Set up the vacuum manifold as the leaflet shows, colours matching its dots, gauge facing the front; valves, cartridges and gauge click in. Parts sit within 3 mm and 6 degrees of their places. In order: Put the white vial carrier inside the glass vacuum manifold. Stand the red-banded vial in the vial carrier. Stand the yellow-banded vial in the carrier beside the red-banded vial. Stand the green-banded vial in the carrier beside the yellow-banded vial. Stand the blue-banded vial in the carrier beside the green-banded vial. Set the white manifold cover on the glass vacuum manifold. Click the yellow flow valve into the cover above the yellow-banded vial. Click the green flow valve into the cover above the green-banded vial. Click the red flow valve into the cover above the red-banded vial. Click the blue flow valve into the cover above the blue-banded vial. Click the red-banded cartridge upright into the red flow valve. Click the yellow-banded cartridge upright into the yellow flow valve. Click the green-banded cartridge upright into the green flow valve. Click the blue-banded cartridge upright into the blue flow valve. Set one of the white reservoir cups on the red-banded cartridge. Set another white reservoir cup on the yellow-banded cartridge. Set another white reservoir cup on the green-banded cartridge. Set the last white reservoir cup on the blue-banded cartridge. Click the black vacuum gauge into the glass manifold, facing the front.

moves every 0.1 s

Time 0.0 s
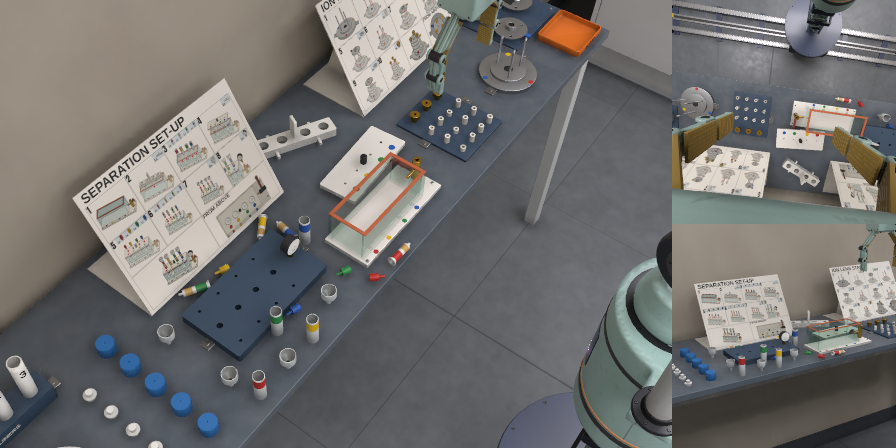C552 R564792584500600500440500420176e619633510

R500500500500500500460
R496503501500500500460
R489507503500501500460
R477514506500502500460
R467520509500504500460
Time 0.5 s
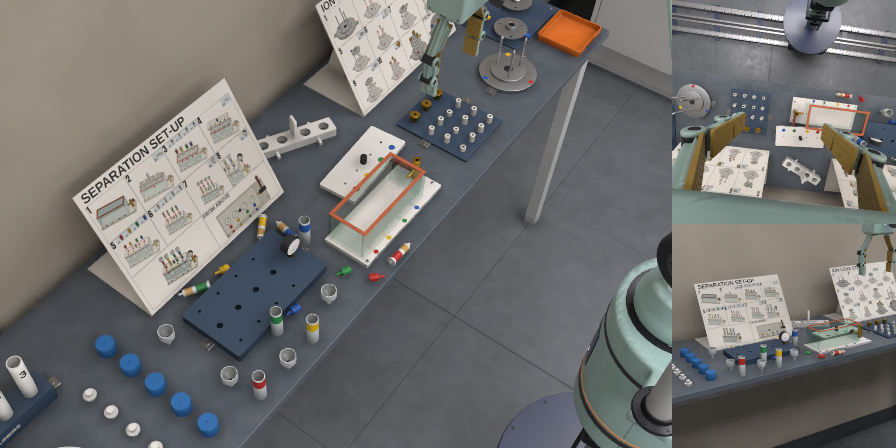C552 R557796585500600500438500421136e616635513

R457527511500506500460
R449532513500507500460
R444535515501508501460
R442536515501509502460
R443535515501511502460
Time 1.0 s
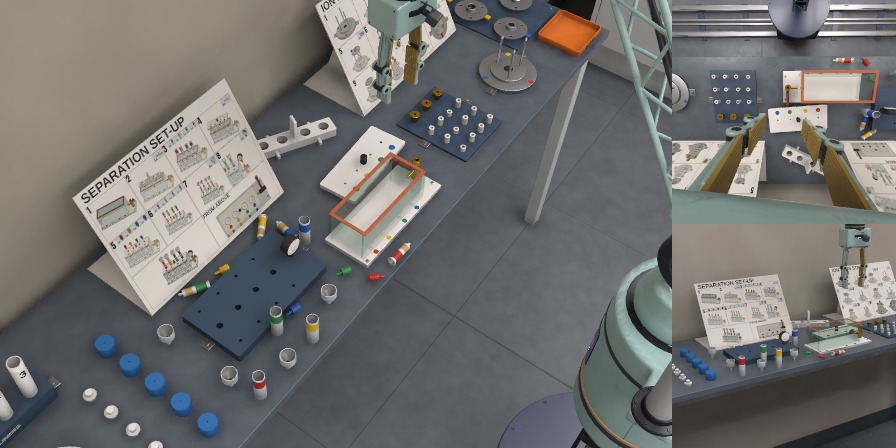C552 R531812593502600499427501431064e594650527

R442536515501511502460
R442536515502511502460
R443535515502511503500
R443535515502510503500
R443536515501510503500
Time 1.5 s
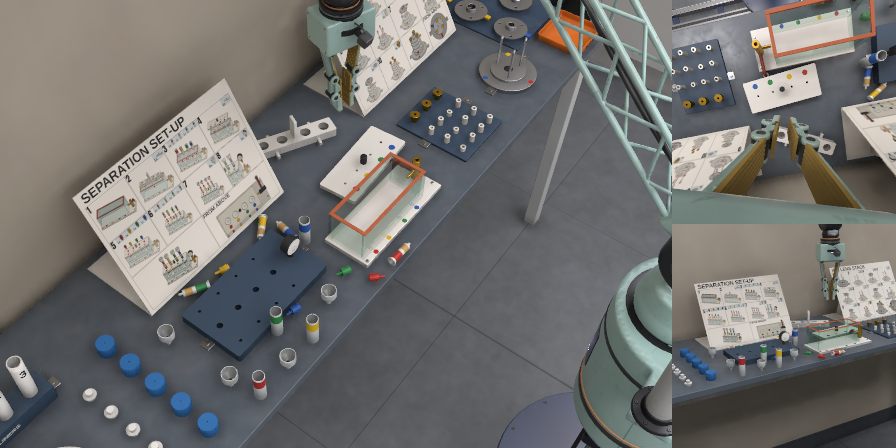C552 R501831600502600499415501447017e571671539

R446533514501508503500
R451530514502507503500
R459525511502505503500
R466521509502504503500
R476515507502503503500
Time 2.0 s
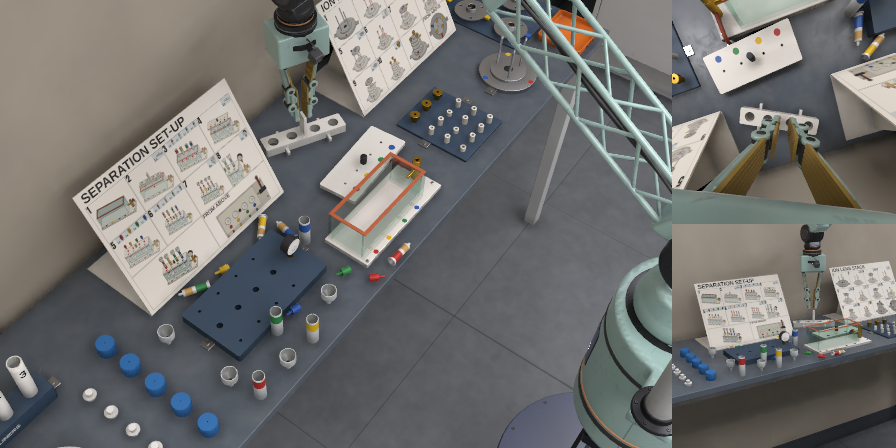C552 R480844606502600499410501456017e554691545

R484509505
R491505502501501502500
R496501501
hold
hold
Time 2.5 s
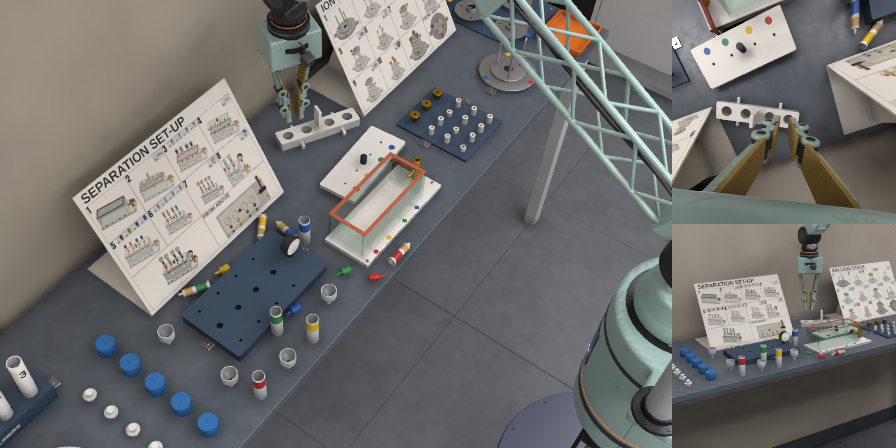C552 R476846607500600500410500457017e551695546

R501499500
R505495502
R510491506
R519490511
R525493515500500501500
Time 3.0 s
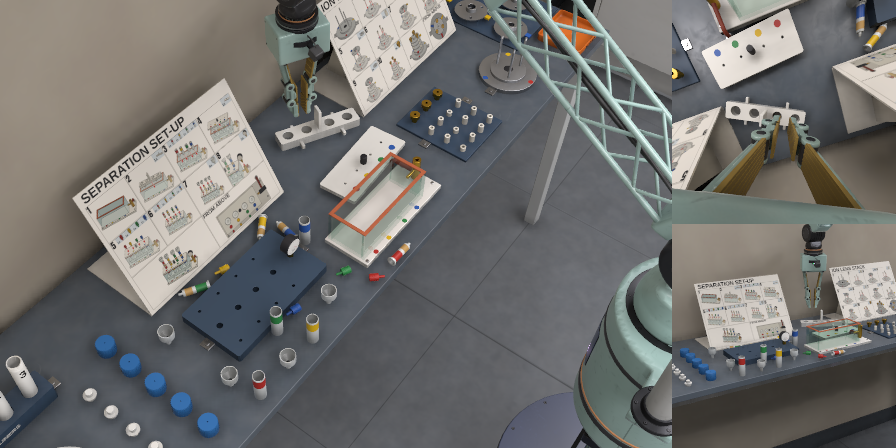C552 R482843610500600500410500457017e555692547

R526499516
R523506514
R515510509
R509508505
R503504502
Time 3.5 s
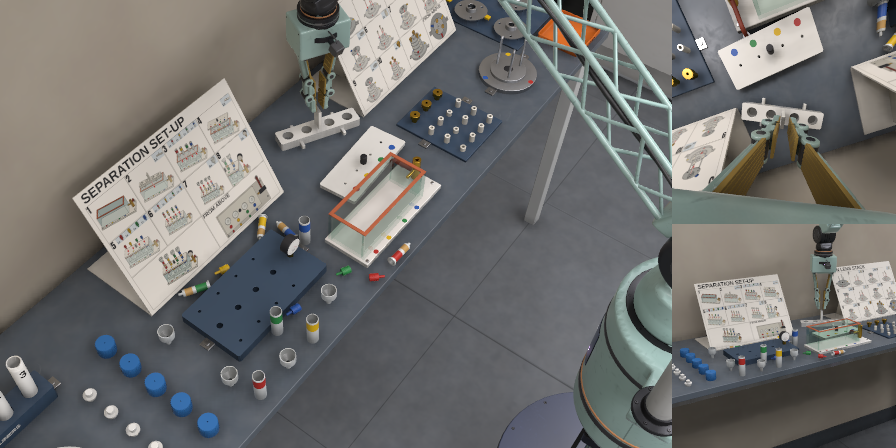C552 R490846615499600500410499457017e560690551

R501502501
hold
hold
R500506500
R501512500500499499500
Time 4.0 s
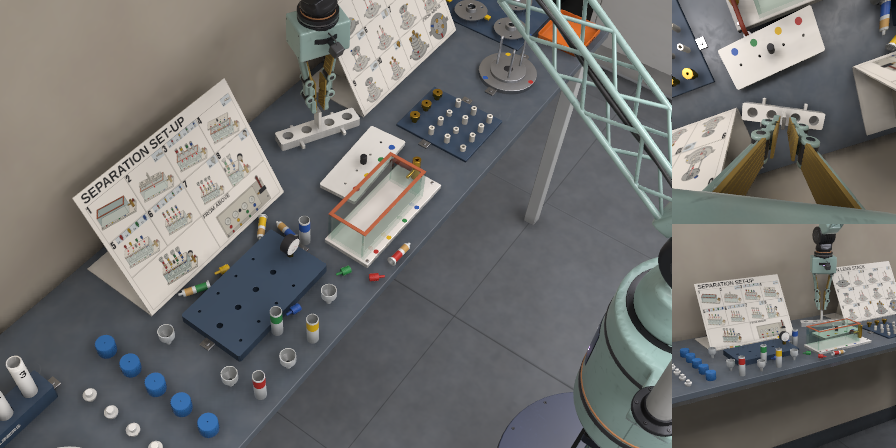C552 R490847616499600500410499457017e560690551

R500517500
R500518500
R500514500
R500510500
hold
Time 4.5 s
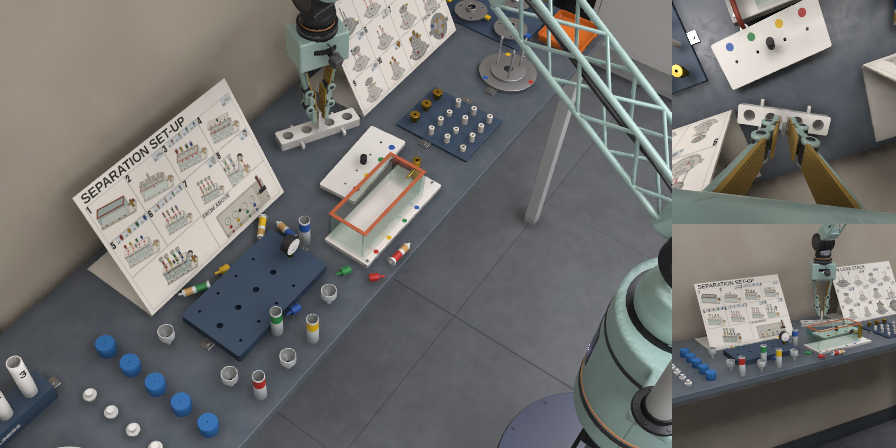C552 R491854616500600500410500456017e557695553

hold
R500500500
hold
R500500500500500500483
R500500500
hold
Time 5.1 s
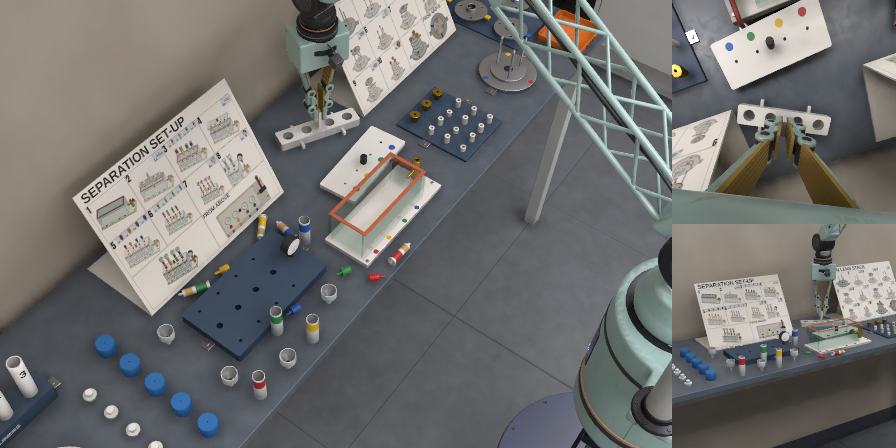C552 R490854616500600500410500456008e557695553

hold
hold
hold
R500499500
R500492500500501500500
R500483500
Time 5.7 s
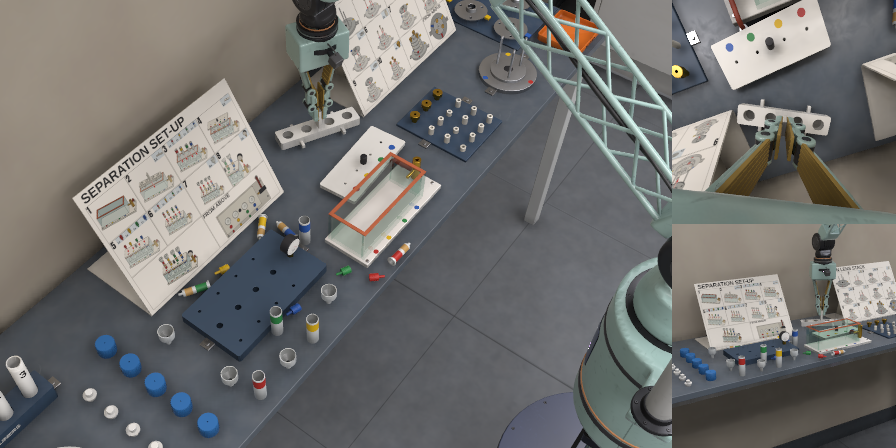C552 R491853616500600500410500457007e558695553

R500472500
R500466500
R500464500
R500465500
R501466498499499500500
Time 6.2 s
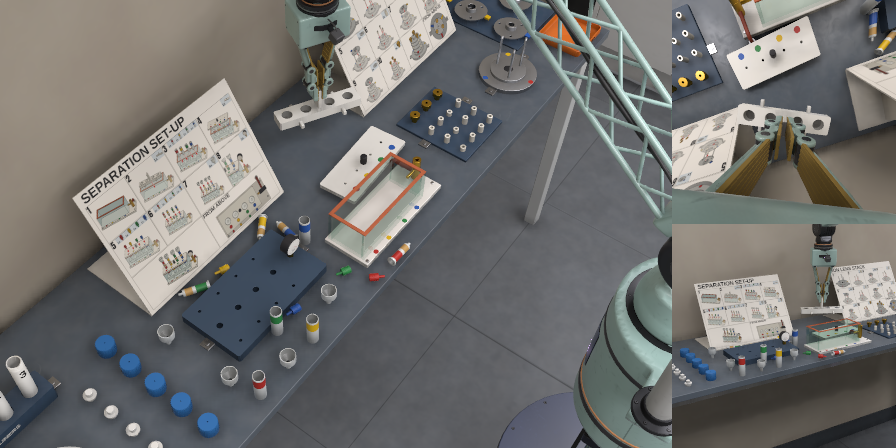C552 R491836616500600500410500457007e562686549

R503467494499498500500
R508472483500496500500
R515481470500495499500
R522486455500492499500
R527487446499490499500
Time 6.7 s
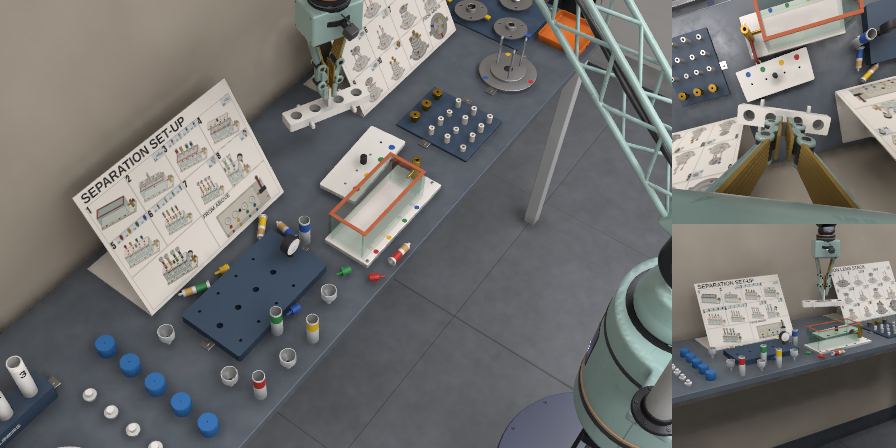C552 R497825601499600501415500448007e569672539

R530488440499488499500
R530489439498487498500
R531491439498487498500
R531492439497487498500
R530493441497488498500
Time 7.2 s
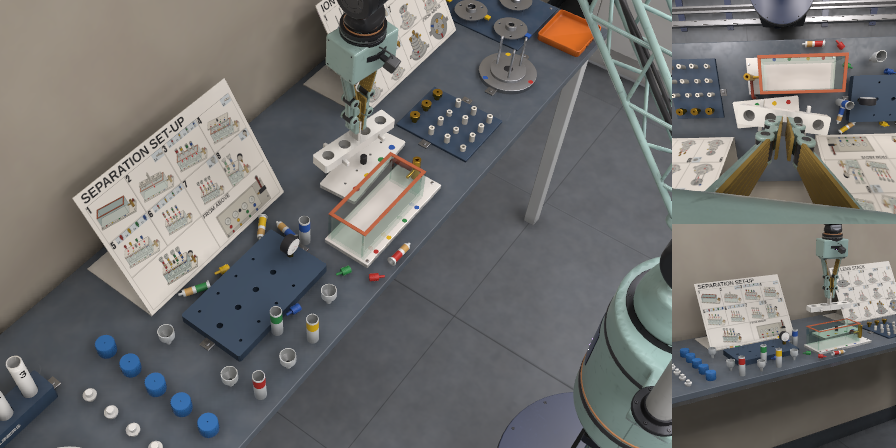C552 R511820573498600502427500432007e580653520

R528495444497489498500
R524498451498491498500
R520502459498493498500
R513510472498495498500
R508517484
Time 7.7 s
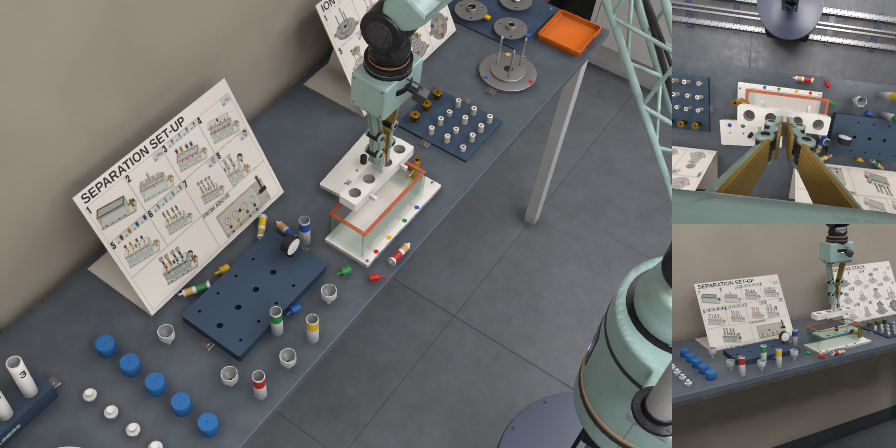C552 R523822548499600502439501421007e586645507

R503519494498498499500
R502515498
R500507500
hold
hold
R500500500
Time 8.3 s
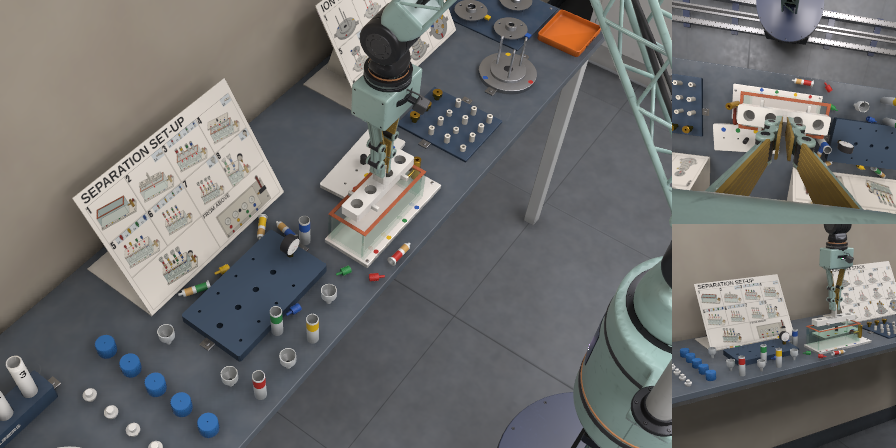C552 R524827547500600500439500420007e583647509

R500501500
R500507500
R500514500
R501523500
R501528500
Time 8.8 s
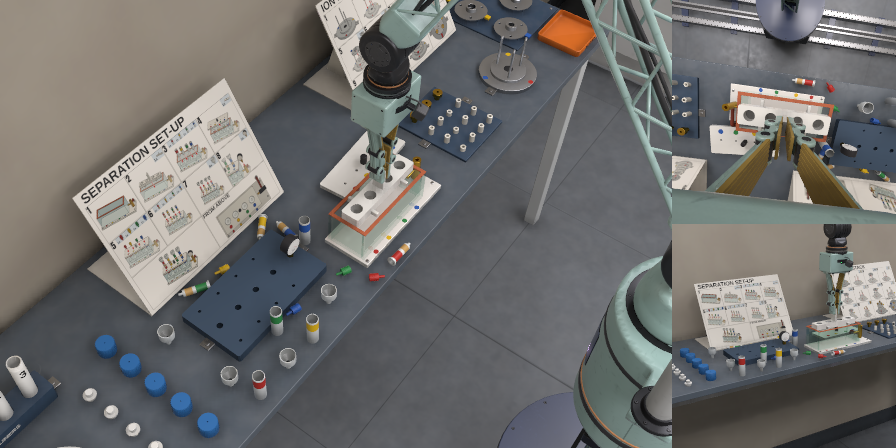C552 R524832547500600500439500420007e579650511

R500531500501500501500
R500532499
R500529499
R500526500
R500519500
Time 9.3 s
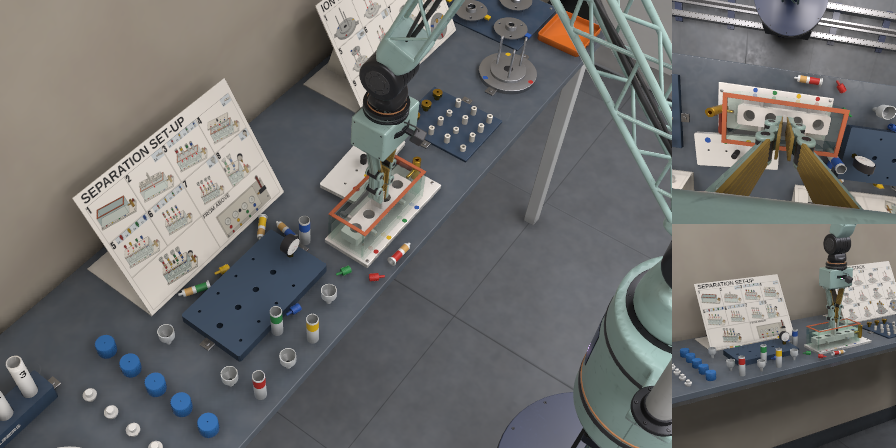C552 R524848547499600501439500420007e570659517

R500512500
hold
R500501500
hold
hold
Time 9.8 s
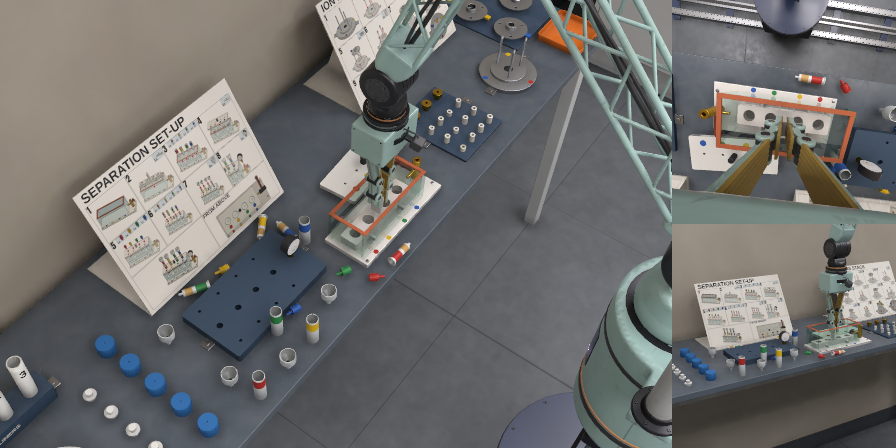C552 R524851547499600501439500420007e568661519

R501501500500500500526
hold
hold
hold
hold
hold
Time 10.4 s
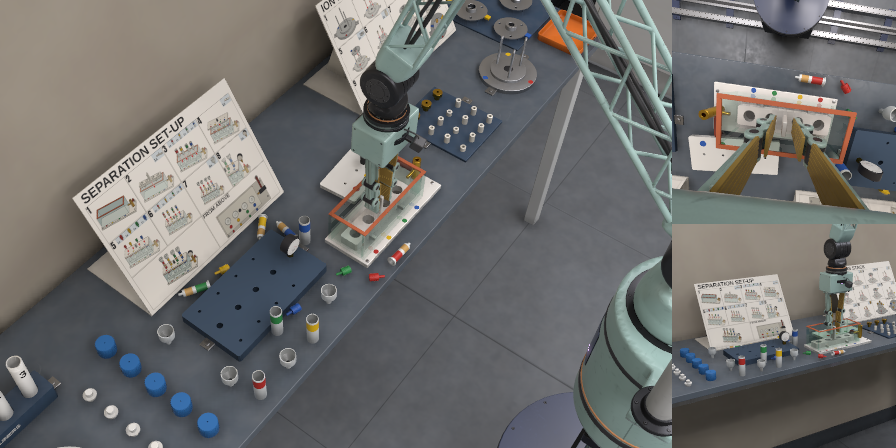C552 R524852547499600501439500420033e568661519

R500495500
R500487500
R500478499
R499471498500499499500
R495470491499498499500
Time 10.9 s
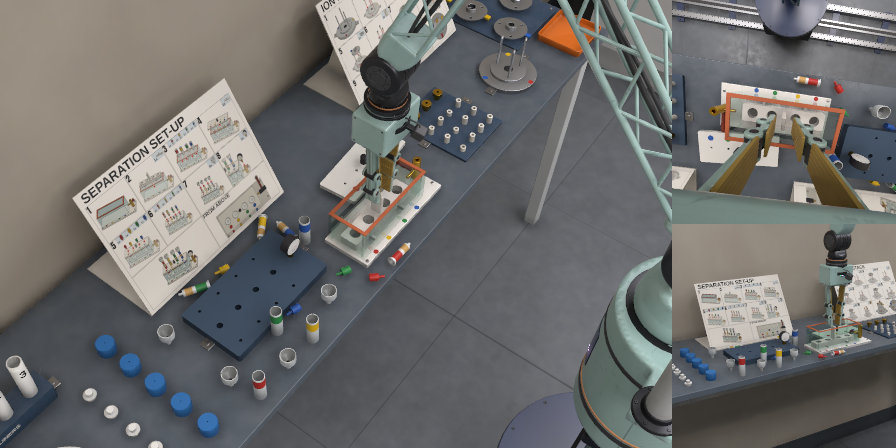C552 R524842547499600501440500420033e573656515

R489476481499497499500
R481483467499495498500
R474489454499493497500
R470492446499492497500
R468496443499491497500
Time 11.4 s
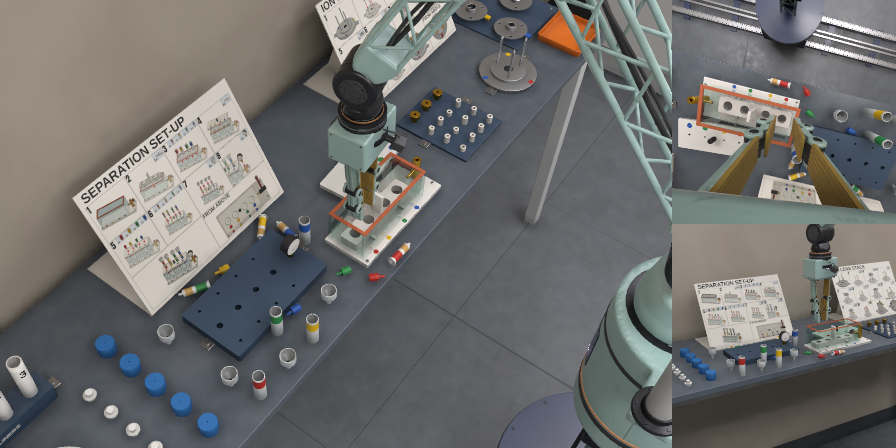C552 R512834526503600501449502414033e571652501

R467497441498489497500
R467499439497488496500
R467499440497488496500
R466501440497488497500
R467501439496488497500
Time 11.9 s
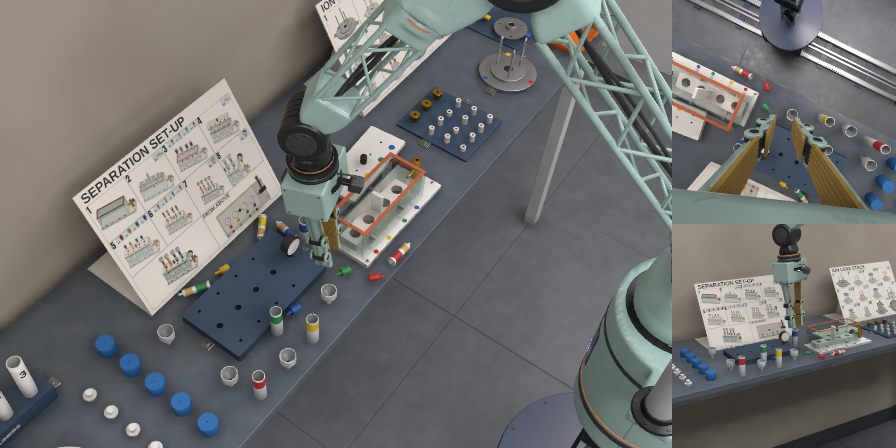C552 R495834495511599501468504405033e559656482

R468501440496488497500
R467504441497488497500
R467505440497489497500
R467508440497489497500
R467511442496490497500
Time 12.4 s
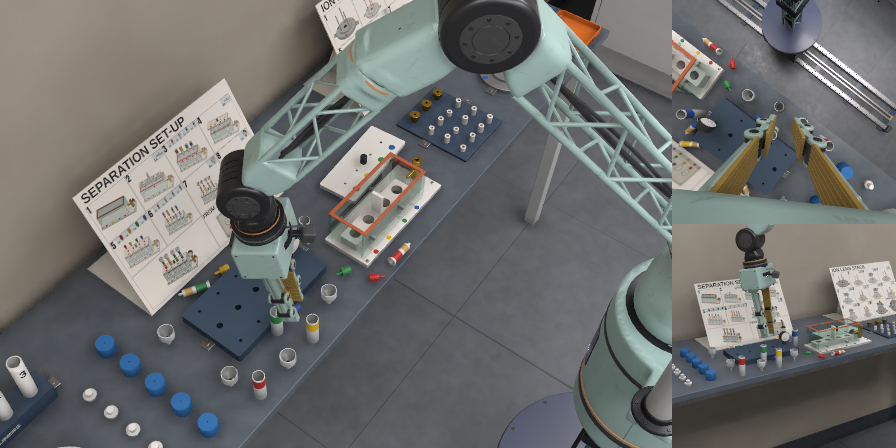C552 R478835465518598501489503401033e545665464

R469515445497491498500
R473519452497493499500
R478520460497495500500
R482519469497496500500
R487515477
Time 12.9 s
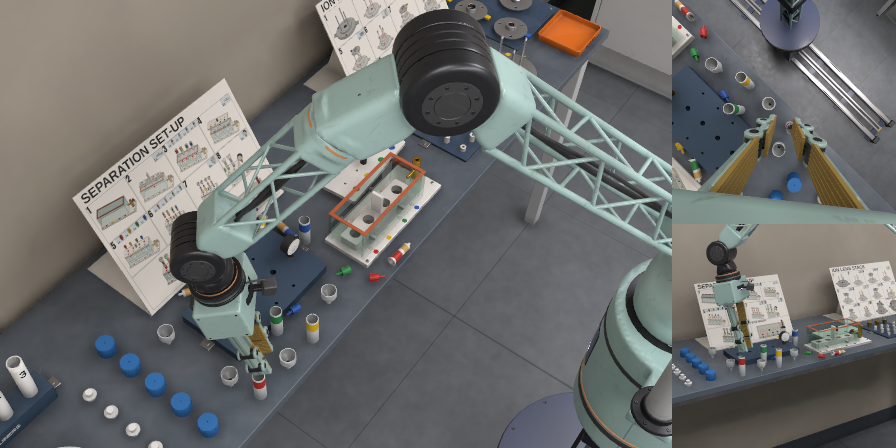C552 R466844443522597501500501400033e533679450

R491510484498499501500
R495506492499499501500
R498502497
hold
hold
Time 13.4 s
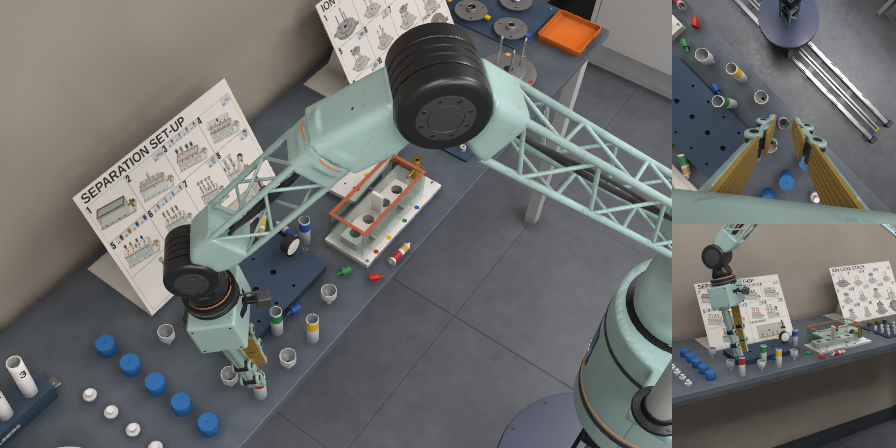C552 R464846440522598501501501400033e531682448

R500501500
hold
hold
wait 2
R500506500
R501511500499500500500
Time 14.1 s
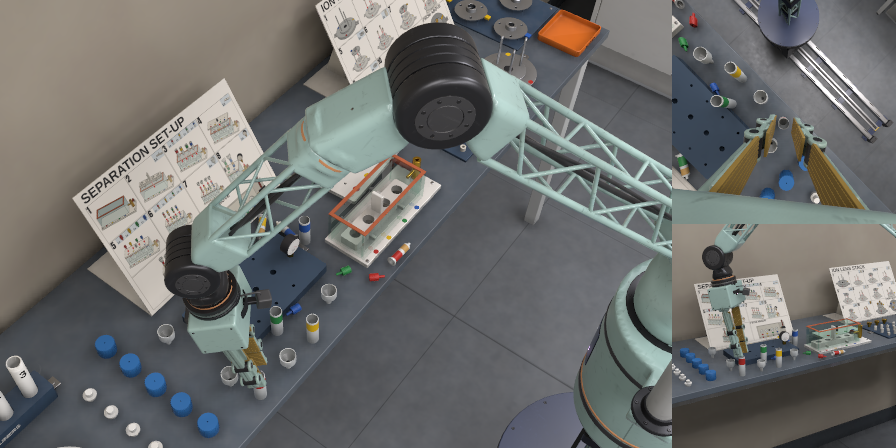C552 R464848440521598501501500400033e531682448

R501517500
R502517501
R502514500
R501509500
hold
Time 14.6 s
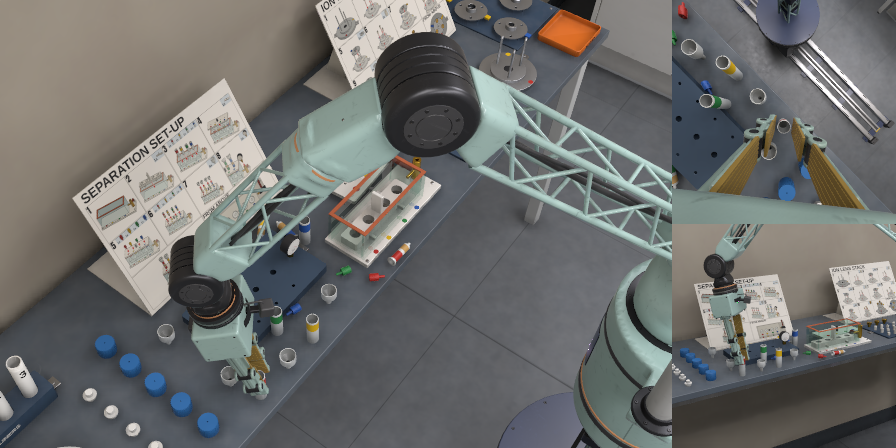C552 R465854440522598500501500400033e528686448

hold
hold
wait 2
R500500500500500500487
hold
hold
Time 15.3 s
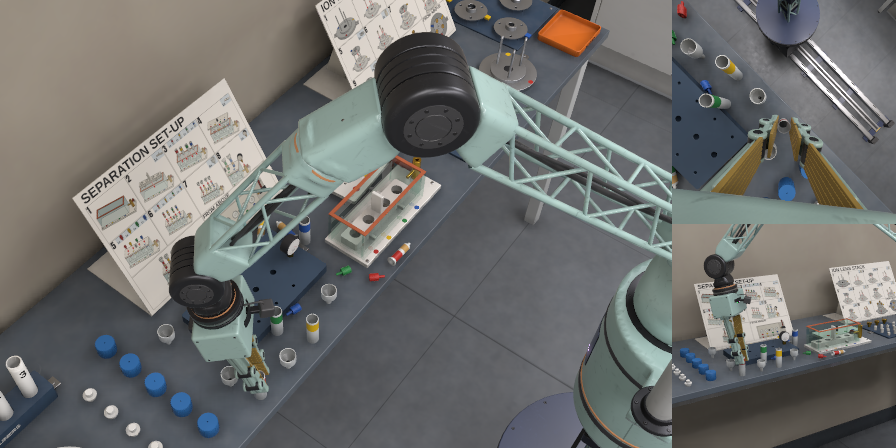C552 R465855440521598500501500400023e528686448

hold
R500496500
R500487500
R501475502500499501500
R502464505500497501500
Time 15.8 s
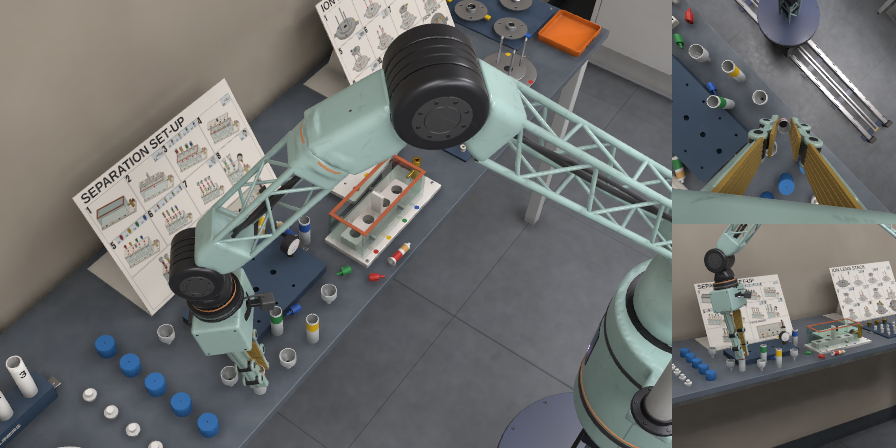C552 R465848441520598500502500400023e530683448

R506455513500494500500
R511450523500491499500
R518450534500489498500
R522454542501487498500
R524463549501485498500
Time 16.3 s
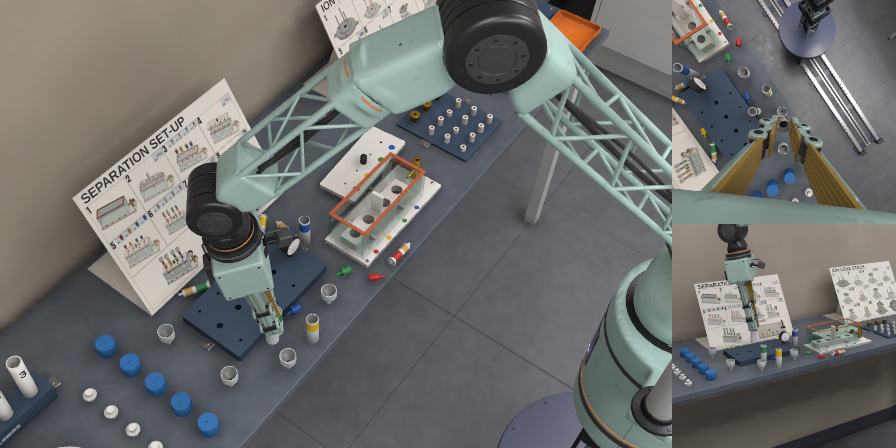C552 R473823456519598503521499402023e545666455

R527472555501484498500
R529482559501484498500
R530489561502483498500
R530495561502482499500
R531499561502482499500
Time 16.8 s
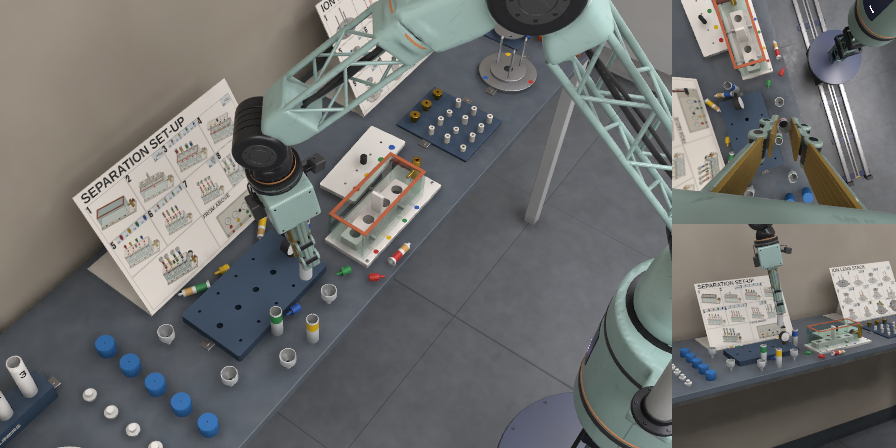C552 R488816486517598508549498413023e559654469

R531500561502483499500
R530502562503483499500
R531503562503484499500
R531504561502485499500
R528506556502487499500
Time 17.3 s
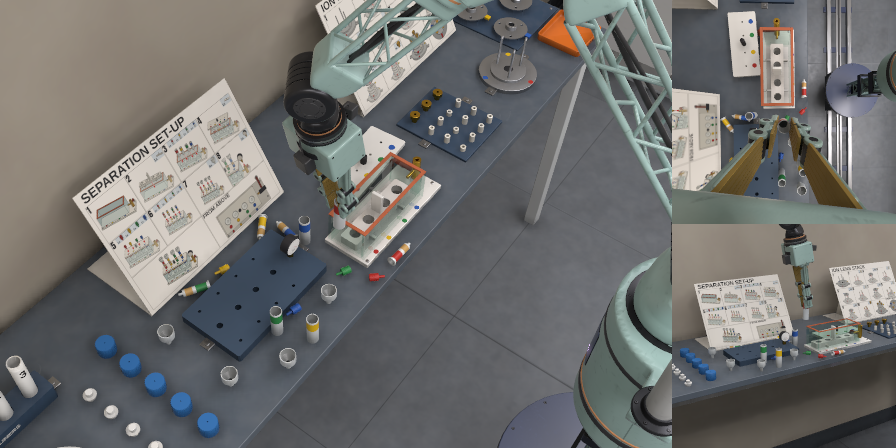C552 R504817517514598513571499430023e569649483

R524509548502489499500
R518516537503492499500
R512524525502494499500
R507531514502496499500
R503534506
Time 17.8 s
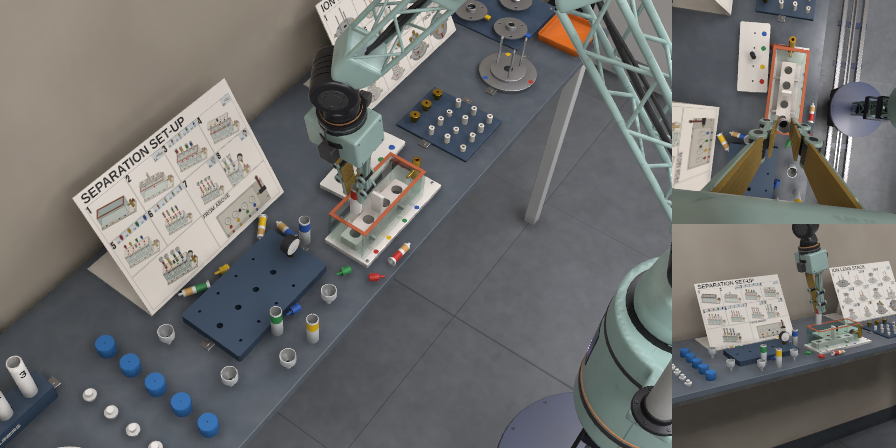C552 R511828531514598515579499438023e569651493

R501534501501499500500
R500533500501499501500
R500528500
R499519500
R500511499
